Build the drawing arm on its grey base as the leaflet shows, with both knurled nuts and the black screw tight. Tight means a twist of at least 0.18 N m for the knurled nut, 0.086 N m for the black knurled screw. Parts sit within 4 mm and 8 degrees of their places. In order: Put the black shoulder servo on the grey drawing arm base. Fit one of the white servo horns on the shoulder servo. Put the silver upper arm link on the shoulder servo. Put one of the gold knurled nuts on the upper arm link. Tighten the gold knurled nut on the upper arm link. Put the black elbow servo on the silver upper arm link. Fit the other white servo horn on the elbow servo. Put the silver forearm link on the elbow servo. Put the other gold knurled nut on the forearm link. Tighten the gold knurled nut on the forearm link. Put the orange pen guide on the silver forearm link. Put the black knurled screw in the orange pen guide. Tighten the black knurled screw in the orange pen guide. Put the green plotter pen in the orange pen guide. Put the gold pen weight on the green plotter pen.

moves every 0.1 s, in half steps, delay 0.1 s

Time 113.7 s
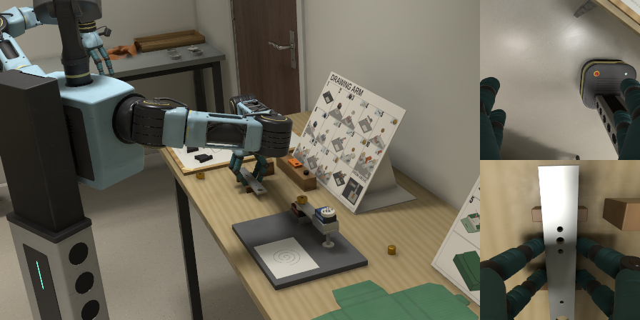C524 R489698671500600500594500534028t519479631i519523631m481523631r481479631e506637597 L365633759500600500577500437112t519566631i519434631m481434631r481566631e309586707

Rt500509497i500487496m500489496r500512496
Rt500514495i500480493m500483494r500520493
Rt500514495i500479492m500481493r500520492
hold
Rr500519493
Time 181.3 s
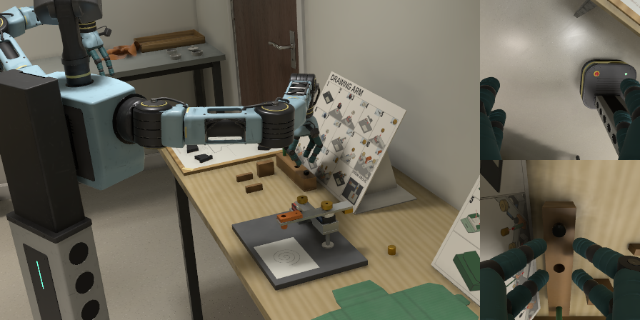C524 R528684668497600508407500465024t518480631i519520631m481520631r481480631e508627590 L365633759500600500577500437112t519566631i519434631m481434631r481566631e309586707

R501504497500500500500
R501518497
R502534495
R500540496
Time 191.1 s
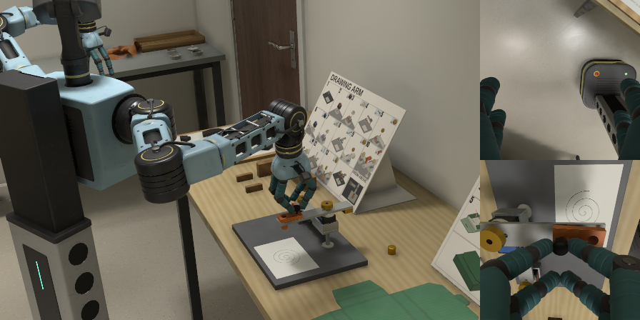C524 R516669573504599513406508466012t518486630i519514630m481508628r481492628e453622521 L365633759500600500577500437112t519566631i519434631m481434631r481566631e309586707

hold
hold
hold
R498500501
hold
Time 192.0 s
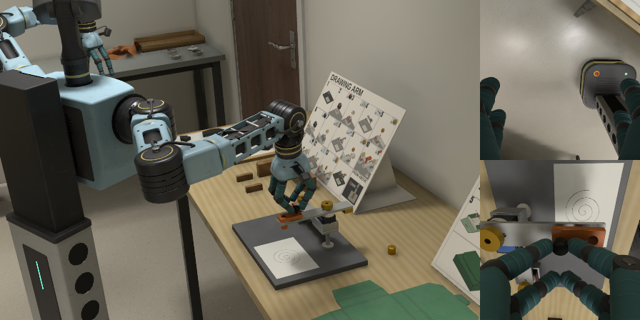C524 R516670573504599513406508466012t518486630i519514630m481508628r481492628e453622521 L365633759500600500577500437112t519566631i519434631m481434631r481566631e309586707

hold
hold
R500498500500522500500
R504498500500544500500t500503499i500492497
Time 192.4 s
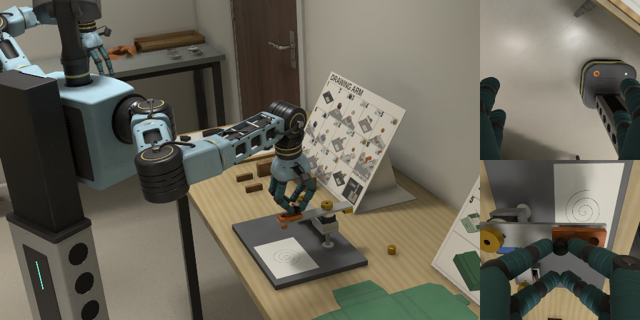C524 R516670574505599513404508473012t518487630i519514630m481508628r481492628e453622521 L365633759500600500577500437112t519566631i519434631m481434631r481566631e309586707

R507500501500560500500e502500499
R507500501500564500500
R508500499500566500500
R508500499500564500500
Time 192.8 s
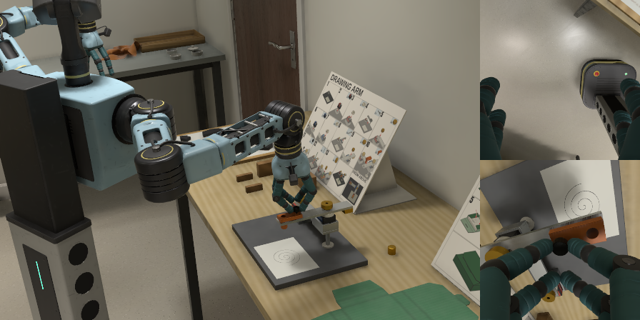C524 R518670574509599510401508512011t518486630i519514630m481508628r481492628e453621521 L365633759500600500577500437112t519566631i519434631m481434631r481566631e309586707

R508500499500564500500
R507500497500564500500e507500501
R507500497500564500500
R507500495500562500500
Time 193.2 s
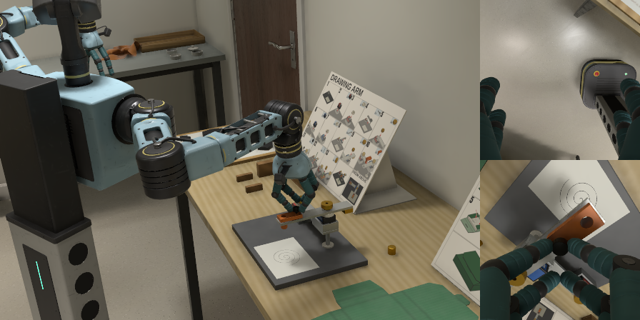C524 R520670573512599506413508550011t518486630i519514630m481508628r481492628e454621521 L365633759500600500577500437112t519566631i519434631m481434631r481566631e309586707

R505500496500546500500
R503498497499528498500t500503499i500494498
Rt500501500i500498499
R499500498500504500500t500499500i500501500m500501500r500499500
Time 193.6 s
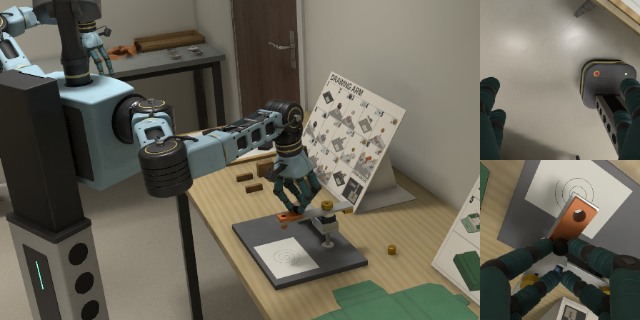C524 R520670573514599503423509564012t518486631i519515630m481508628r481492628e455620522 L365633759500600500577500437112t519566631i519434631m481434631r481566631e309586707

R499500498t500497500i500503500m500503500r500497500
hold
hold
Rm500503501r500497501
Rm500505501r500495501
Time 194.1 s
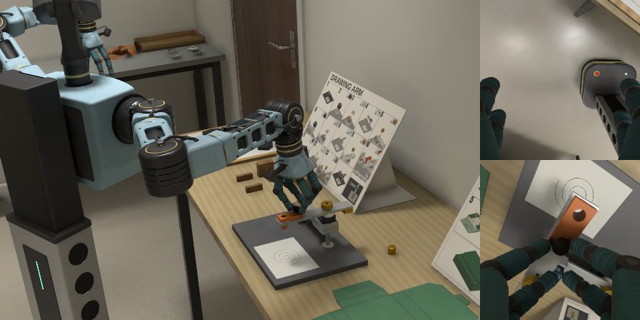C524 R520670573513599503423508564018t518483631i519517630m481511629r481489629e455620522 L365633759500600500577500437112t519566631i519434631m481434631r481566631e309586707

Rt500499500m500506502r500494502
Ri500500501m500505502r500495502
Ri500501501m500504502r500496502
hold
R497500499500494500500
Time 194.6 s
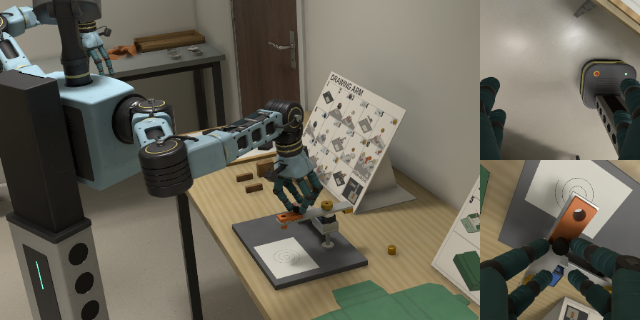C524 R520670573513599503423508564019t518482631i519518631m481517631r481483631e455620522 L365633759500600500577500437112t519566631i519434631m481434631r481566631e309586707

R496498502501468502500m500501500
R493498503502438504500
R489498505502416506500e503510501
R486498504500408506500e502512499
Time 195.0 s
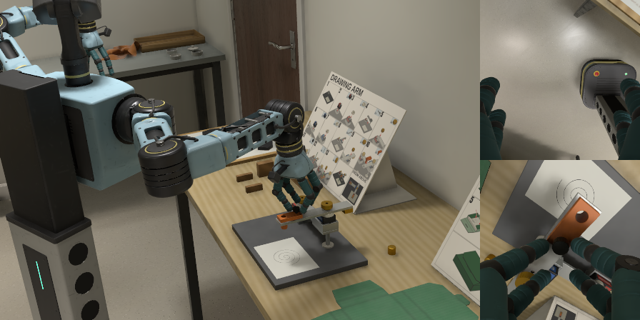C524 R520670573510599507410507544019t518482631i519518631m481518631r481483631e455620522 L365633759500600500577500437112t519566631i519434631m481434631r481566631e309586707

R486498502500406506500e510508504
R485498500499406507500e512502503
R487498499499406507500e514504503
R488498497496412506500
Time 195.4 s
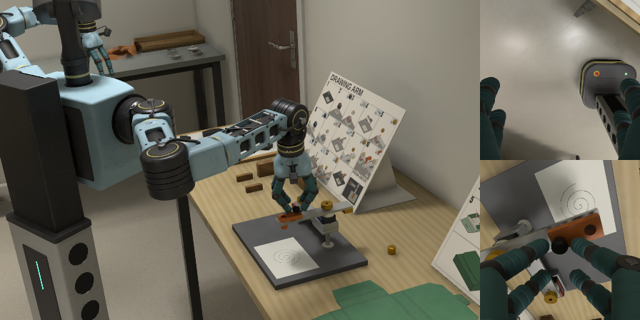C524 R517670574501600510401502487019t518482631i519518631m481518631r481482631e456621522 L365633759500600500577500437112t519566631i519434631m481434631r481566631e309586707

R490498498497438503500
hold
hold
hold
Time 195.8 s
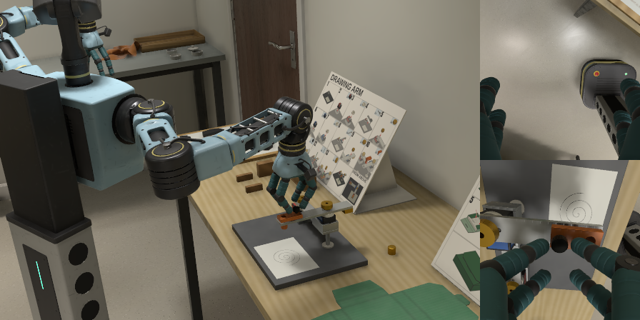C524 R515669574496600508411500454019t518482631i519518631m481518631r481482631e458621522 L365633759500600500577500437112t519566631i519434631m481434631r481566631e309586707

R499500498500500500500
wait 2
Rt501504501i500495500m500495500r500505500
hold
Rt500504500i500494500m500495500r500505500
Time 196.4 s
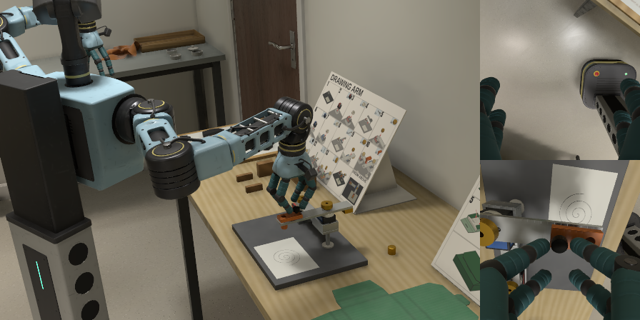C524 R515670574496600508411500454014t519485632i519515631m481514631r481486631e458621522 L365633759500600500577500437112t519566631i519434631m481434631r481566631e309586707

Rt500501499i500498499m500499499r500501499
Rt500506497i500491496m500493497r500507497
Rt500511496i500485493m500486494r500514494
Rt500513495i500481491m500483492r500517492
hold
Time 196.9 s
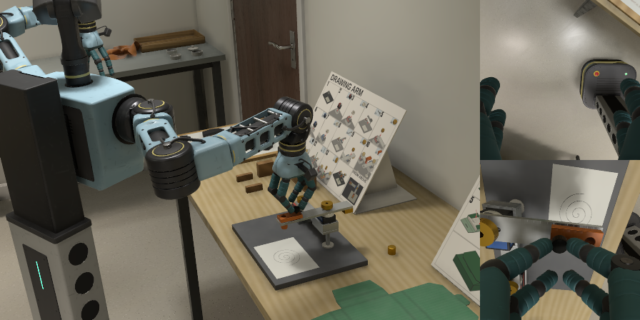C524 R516670574496600508411500454010t519487631i519513631m481506628r481494628e458621522 L365633759500600500577500437112t519566631i519434631m481434631r481566631e309586707

Rt500513495i500481492
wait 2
R505498502500544500500
R512498502500590500500e497496499
R516500502500620500500e497496499
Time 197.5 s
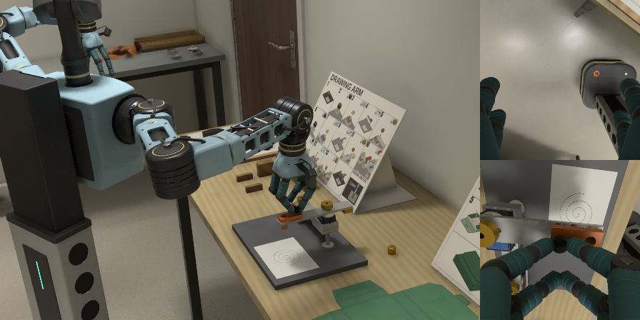C524 R516670574497600508406500467010t519487631i519513631m481506628r481494628e458621522 L365633759500600500577500437112t519566631i519434631m481434631r481566631e309586707

R516500497500628500500e495498498
R517500495500630500500e497494499
R516498491500630500500e497494499
R514498487499630498500e495490498
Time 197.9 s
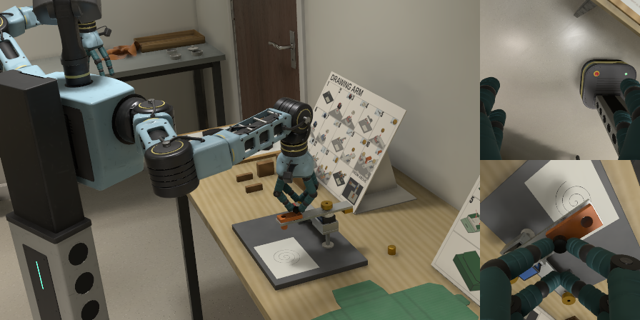C524 R520670573503600508410499544010t519487631i519513631m481506628r481494628e457620522 L365633759500600500577500437112t519566631i519434631m481434631r481566631e309586707

R511500485499630498500e498490501
R507500482500630500500e495490498
R503500481500628500500e497492499
R500498480500628500500t500512495i500480491e497490499
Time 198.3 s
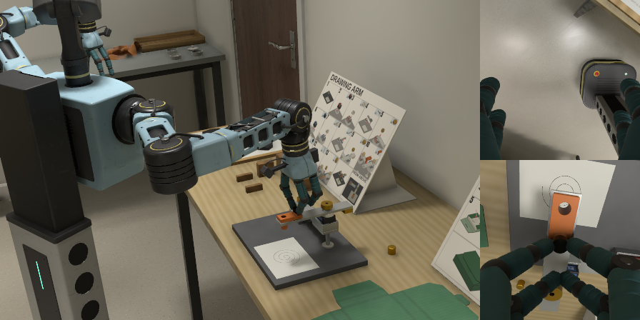C524 R522670570508600502479500598010t519487631i519513631m481506628r481494628e457618522 L365633759500600500577500437112t519566631i519434631m481434631r481566631e309586707

R498498479500630500500e497490499
R494500481500630500500e500492500
R490500482500622500500e500494500
R491500489500584500500
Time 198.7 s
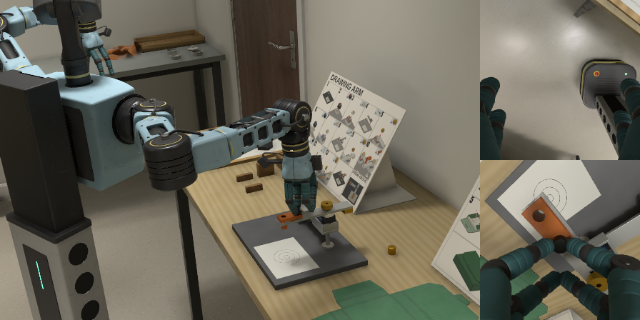C524 R521670567508600496548500588010t519487631i519513631m481506628r481494628e457617522 L365633759500600500577500437112t519566631i519434631m481434631r481566631e309586707

R495500493500542500500
hold
hold
hold
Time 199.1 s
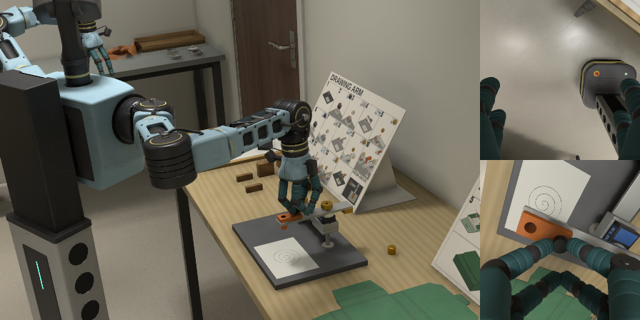C524 R521670566506600494570500572010t519487631i519513631m481506628r481494628e457616522 L365633759500600500577500437112t519566631i519434631m481434631r481566631e309586707

R494500496500544500500
R488500492500588500500
R484500492500620500500e500492500
R481498495500626500500e500496500
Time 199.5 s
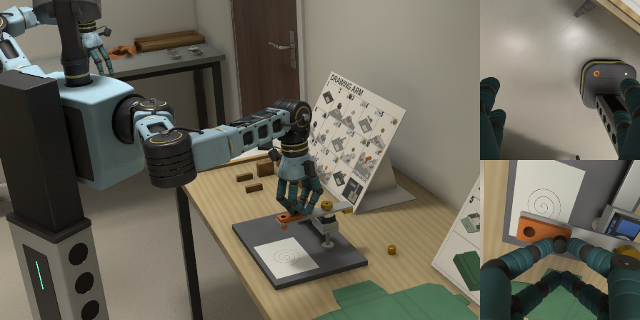C524 R519670565504600492589500545010t519487631i519513631m481506628r481494628e457615523 L365633759500600500577500437112t519566631i519434631m481434631r481566631e309586707

R480500498500628500500e503500501
R481500501500628500500e503498501
R480500504500628500500e503494503
R482500508500628500500e500498500
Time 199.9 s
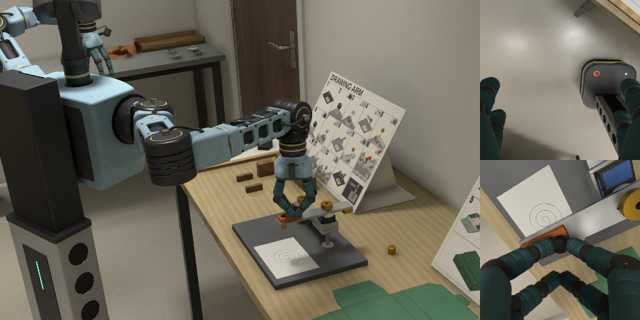C524 R516670565497600492595500468010t518487631i519513631m481506628r481494628e457614523 L365633759500600500577500437112t519566631i519434631m481434631r481566631e309586707

R485500511500628500500e500498500
R488500514500628500500e500496500
R491500515500628500500e503494503
R494500518500628500500e500496500
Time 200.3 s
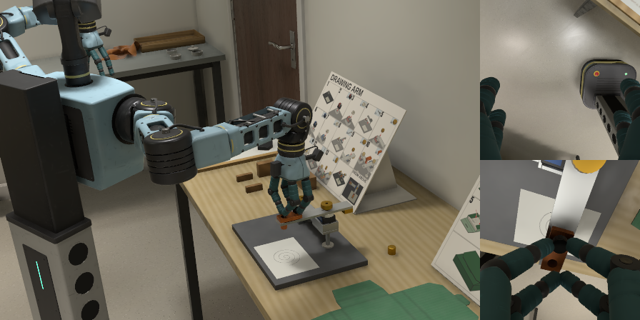C524 R513670568492600497534500406010t518487631i519513631m481506628r481494628e457614523 L365633759500600500577500437112t519566631i519434631m481434631r481566631e309586707

R497500519500628500500e500498500
R501500517500622500500
R503500512502588499500
R502500506502548499500t500509497i500485493m500492496r500508496
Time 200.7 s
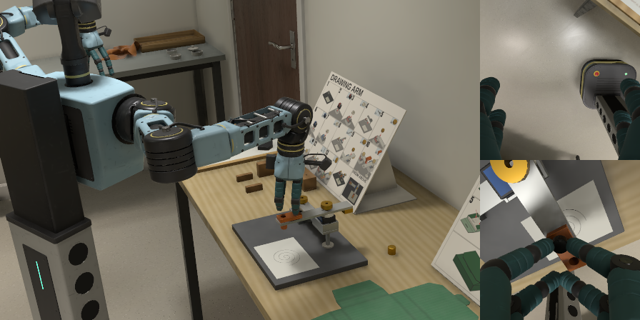C524 R513670571492600503463500407010t518487631i519513631m481506628r481494628e457613523 L365633759500600500577500437112t519566631i519434631m481434631r481566631e309586707

R500500500500518500500t500503499i500495498m500497499r500503499
Rt500499500i500501500m500501500r500499500
Rt500497500i500503500m500503500r500497500
Rt500497500i500504500m500504500r500496500
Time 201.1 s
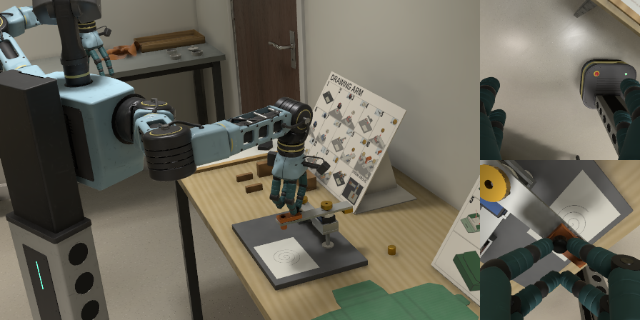C524 R513670572492600503456499410015t518485631i519516631m481508628r481492628e457613523 L365633759500600500577500437112t519566631i519434631m481434631r481566631e309586707

hold
Ri500502500
Rm500504501r500495501
Rt500499500m500506502r500494502
Rm500506502r500494502
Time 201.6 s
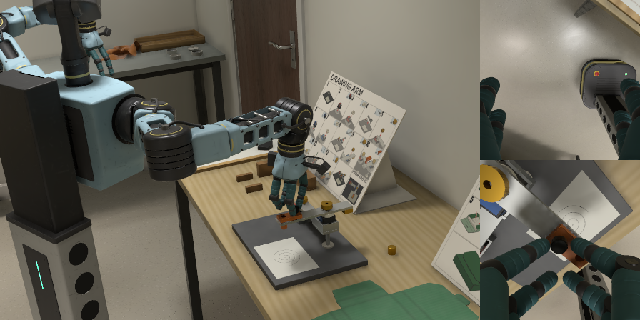C524 R513670571492600503456499410018t518483631i519518631m481512629r481488629e457613523 L365633759500600500577500437112t519566631i519434631m481434631r481566631e309586707

Rm500505502
Rr500497501
hold
hold
R497498493500452500500
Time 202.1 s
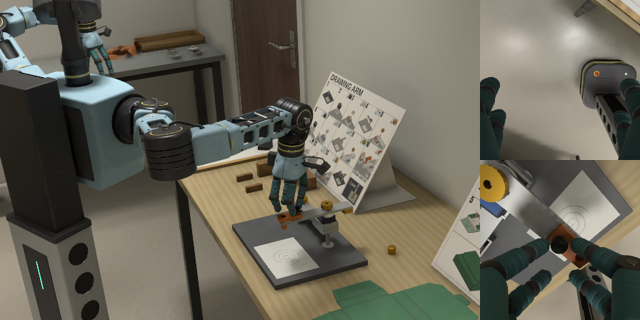C524 R513670571492600503456499410019t518482631i519518631m481517631r481483631e457613523 L365633759500600500577500437112t519566631i519434631m481434631r481566631e309586707

R496496486500404500500e502506499
R497496482500372500500e502510499
R500498480500362500500e502510499
R504500479500360500500e500504500
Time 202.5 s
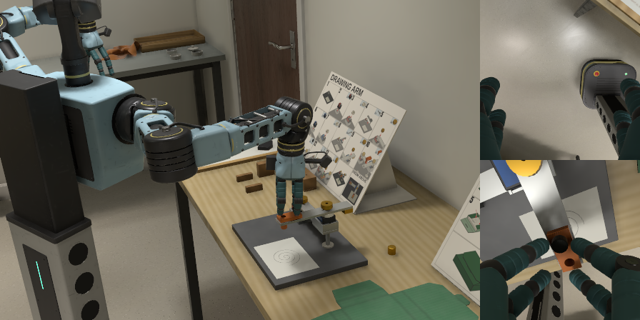C524 R513669569492600498522500402019t518482631i519518631m481517631r481483631e458614523 L365633759500600500577500437112t519566631i519434631m481434631r481566631e309586707

R509500481500360500500e500502500
R513500484500362500500e503506501
R514498487500360500500e500506500
R518498490500360500500e500504500
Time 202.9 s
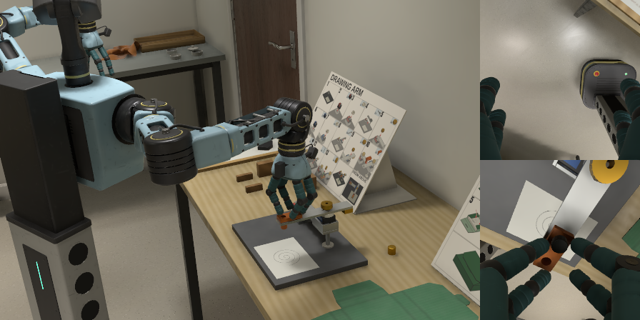C524 R516670565497600492593500464019t518482631i519518631m481517631r481483631e457615523 L365633759500600500577500437112t519566631i519434631m481434631r481566631e309586707

R517500495500360500500e500506500
R520500500500360500500e503506501
R519500505500360500500e503506501
R516498508500360500500e500506500
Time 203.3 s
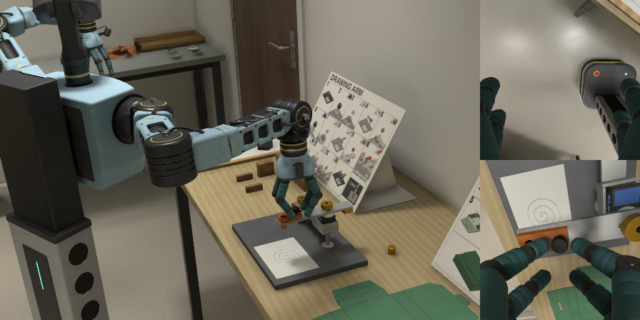C524 R519670566503600492592500538019t518482631i519518631m481517631r481483631e457616523 L365633759500600500577500437112t519566631i519434631m481434631r481566631e309586707

R514498512499362498500e497508499
R510498513499362498500e497510499
R507500517500360500500e497510497
R503500518500360500500e500508500
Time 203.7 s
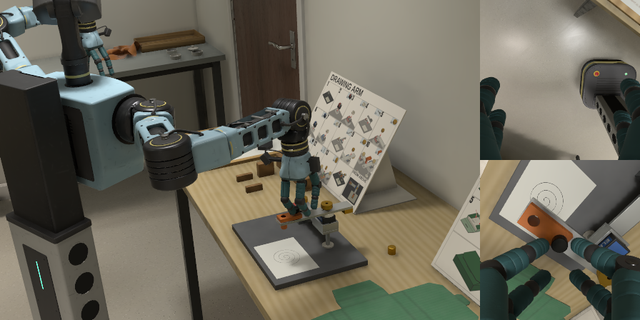C524 R522669568508600497531500595019t518482631i519518631m481517631r481483631e457617522 L365633759500600500577500437112t519566631i519434631m481434631r481566631e309586707

R500500520500360500500e503508501
R495498519500360500500e499512498
R490498517500360500500e503510501
R487498514500362500500e499512498
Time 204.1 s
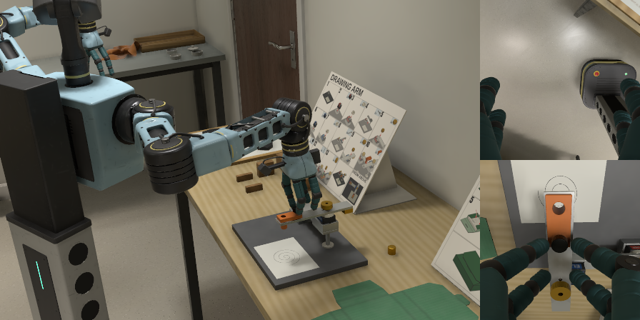C524 R521669572507600505447500585019t518482631i519518631m481517631r481483631e457619522 L365633759500600500577500437112t519566631i519434631m481434631r481566631e309586707

R484500513500362500500
R482498510502360499500
R478500505500360500500e499510498
R478500499500360500500
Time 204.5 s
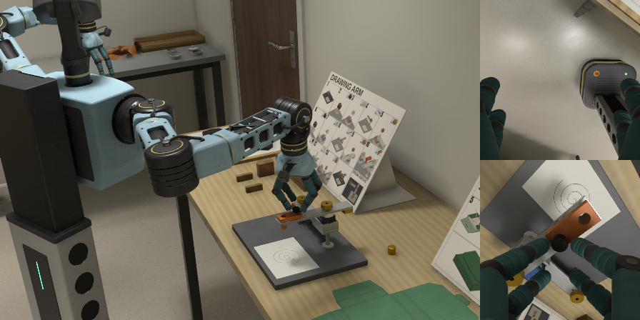C524 R518669574500600509400500503019t518482631i519518631m481517631r481483631e457620522 L365633759500600500577500437112t519566631i519434631m481434631r481566631e309586707

R479502496500368500500
R485500495500408500500
hold
hold
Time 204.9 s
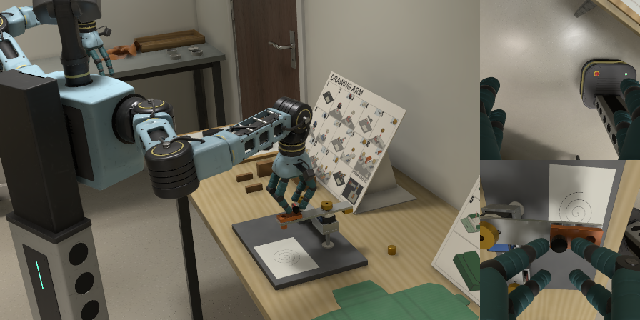C524 R515669574496600508411500454019t518482631i519518631m481517631r481483631e458621522 L365633759500600500577500437112t519566631i519434631m481434631r481566631e309586707

R499500498500498500500
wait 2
Rt500505500i500495500m500495500r500504500
hold
Rt500505500i500495500m500495500r500504500
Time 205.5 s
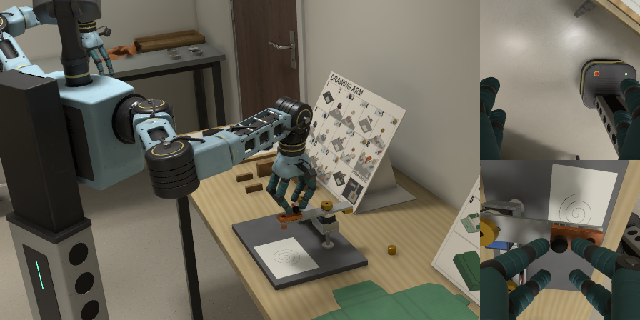C524 R515670574496600508411500454015t518485631i519516631m481516631r481484631e458621522 L365633759500600500577500437112t519566631i519434631m481434631r481566631e309586707

Rt500499500i500498500m500496500r500504500
Rt500503499i500495498m500496499r500503499
Rt500508497i500487495m500490496r500510496
Rt500513494i500481491m500484492r500515492
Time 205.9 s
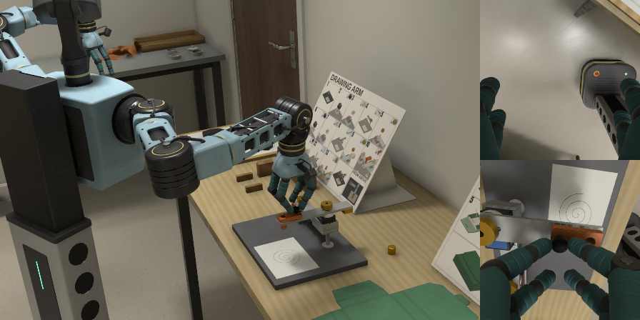C524 R515670574496600508411500454011t518486631i519514631m481509630r481490630e458621522 L365633759500600500577500437112t519566631i519434631m481434631r481566631e309586707

Rt500514494i500481491m500485492r500515493
Ri500481491
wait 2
R505498502500544500500e499506498
R512498503500590500500
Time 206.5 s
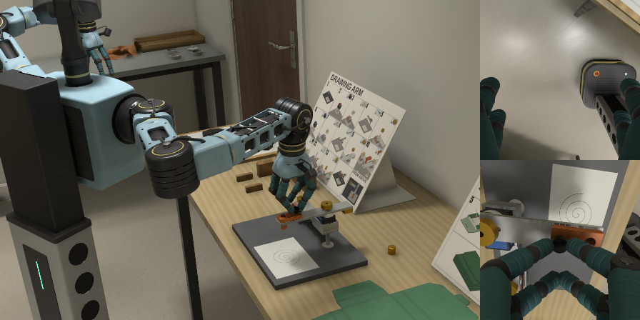C524 R516670574496600508409500459010t518487631i519513631m481505628r481494628e458621522 L365633759500600500577500437112t519566631i519434631m481434631r481566631e309586707

R516498502500620500500
R516500497500628500500
R517500495500630500500e497494499
R516500491500630500500e497496499
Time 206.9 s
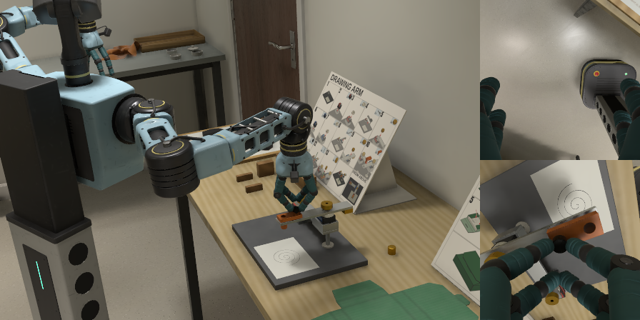C524 R519670574502600508406499534010t518487631i519513631m481505628r481494628e457619522 L365633759500600500577500437112t519566631i519434631m481434631r481566631e309586707

R514498487499630498500e497498499
R511498485499630498500
R507498482499630498500
R505500481502630499500e498490501
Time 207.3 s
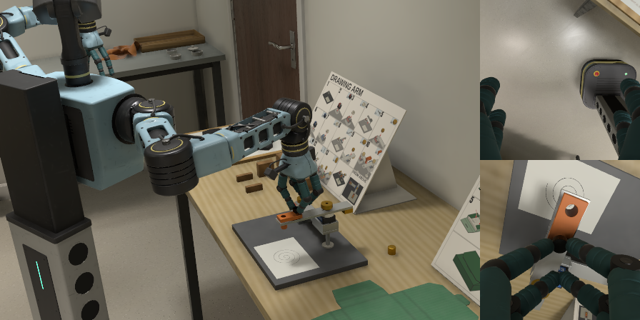C524 R522670571508600503460500592010t518487631i519513631m481505628r481494628e457618522 L365633759500600500577500437112t519566631i519434631m481434631r481566631e309586707

R500500480502630499500e501494502
R498498479500630500500e500494500
R494500481500628500500e500492500
R490500482500622500500e503492503
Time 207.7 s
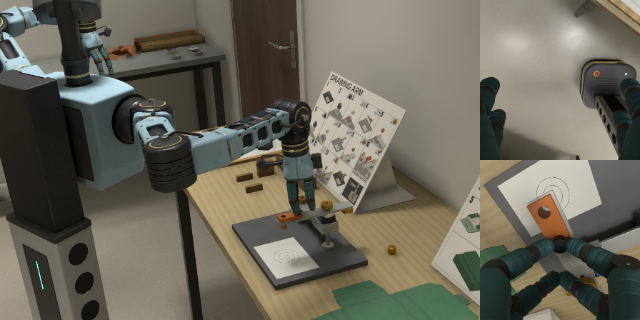C524 R522670568508600497530500596010t518487630i519513631m481505628r481494628e457617522 L365633759500600500577500437112t519566631i519434631m481434631r481566631e309586707

R491500489500584500500
R495500493500542500500
hold
hold
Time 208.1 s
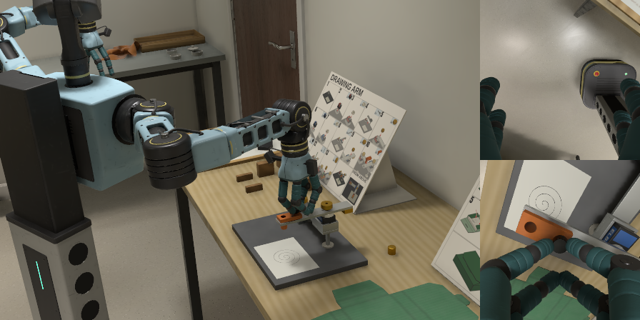C524 R521670566506600494570500572010t518487630i519513631m481505628r481494628e457616522 L365633759500600500577500437112t519566631i519434631m481434631r481566631e309586707

hold
R493500494500544500500
R488500492500588500500
R484498492500620500500e503494501
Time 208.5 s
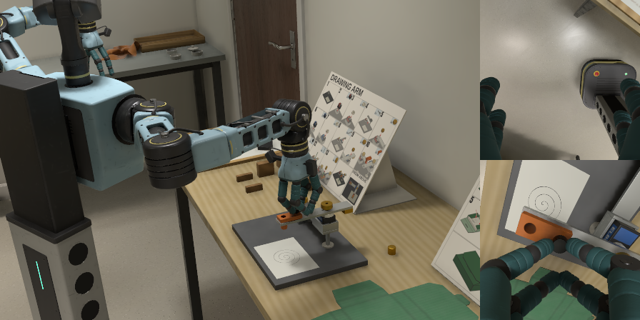C524 R520670566505600493585500553010t518487630i519513631m481505628r481494628e457615523 L365633759500600500577500437112t519566631i519434631m481434631r481566631e309586707

R481498495500626500500e505500502
R480500498500628500500e503498501
R479500502500628500500e503498501
R480500504500628500500e500496500
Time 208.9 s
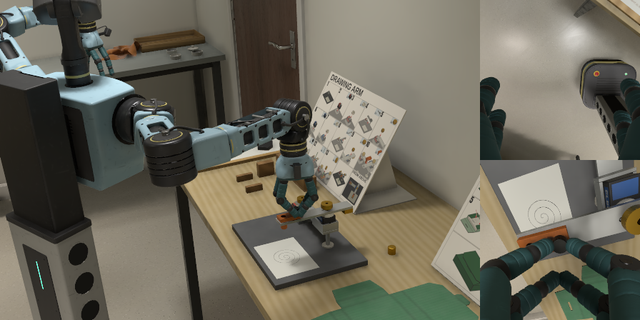C524 R517670565499600491599500487010t518487631i519513631m481505628r481494628e457615523 L365633759500600500577500437112t519566631i519434631m481434631r481566631e309586707

R482500508500628500500e500498500
R485500511500628500500e500496500
R488500514500628500500e500496500
R491498515500628500500e500496500
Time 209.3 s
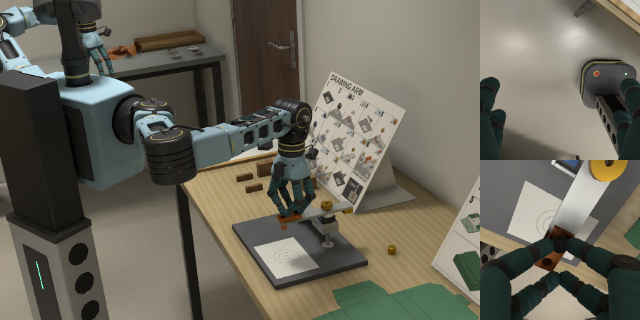C524 R514670567493600495552500415010t518487630i519513631m481505628r481494628e458614523 L365633759500600500577500437112t519566631i519434631m481434631r481566631e309586707

R494500518500628500500e500496500
R497500519500628500500e497494499
R501500517500622500500e497496499
R503500512502588499500
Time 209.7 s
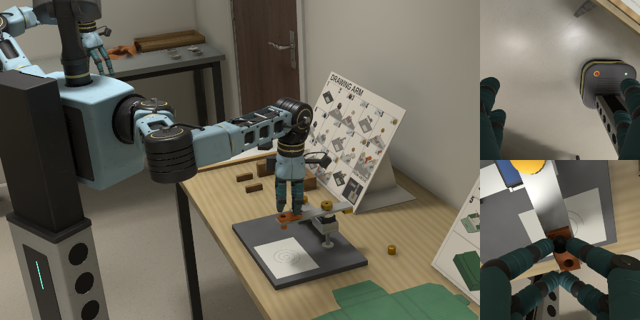C524 R513670571491600502476499403010t518487630i519513631m481505628r481494628e458613523 L365633759500600500577500437112t519566631i519434631m481434631r481566631e309586707

R502500504500548500500t500510496i500485493m500492496r500508496
R500500500500518500500t500503499i500495498m500497499r500503499
Rt500499500i500501500m500501500r500499500
Rt500497500i500503500m500503500r500497500
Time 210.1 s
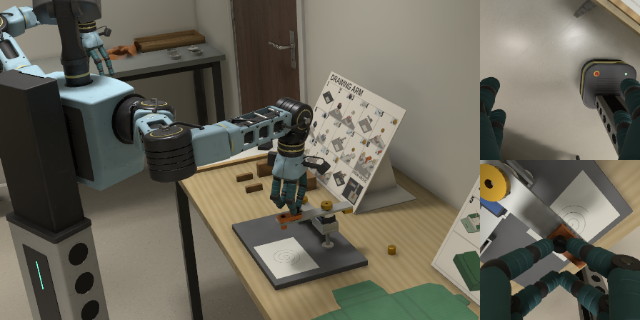C524 R513670572492600504456500410013t518486631i519515631m481507629r481492628e457613523 L365633759500600500577500437112t519566631i519434631m481434631r481566631e309586707

Rt500496500i500503500m500503500r500496500
hold
Rt500499500m500504500r500497500
Rm500506501r500495501
Ri500501500m500507502r500495502
Rt500499500m500506502r500495502
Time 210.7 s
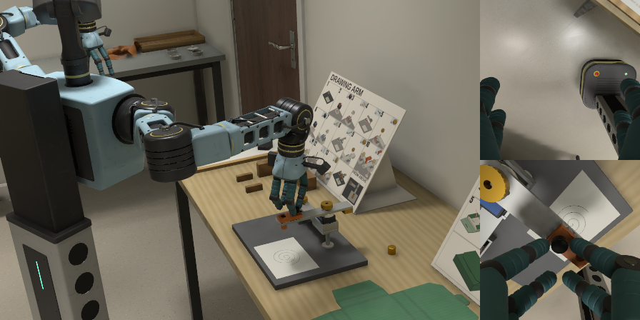C524 R513670571492600504456500410018t518483631i519517631m481513629r481486629e457613523 L365633759500600500577500437112t519566631i519434631m481434631r481566631e309586707

Rr500496502
Rm500503501
hold
hold
R497498493500452500500r500499500
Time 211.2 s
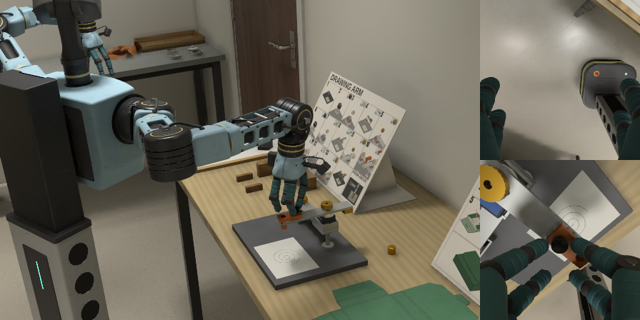C524 R513670571492600504456500410020t518482631i519518631m481517631r481483631e457613523 L365633759500600500577500437112t519566631i519434631m481434631r481566631e309586707

R494496485500404500500
R496496480500370500500e499508498
R500498478500362500500e499510498
R505500481500362500500e502512499
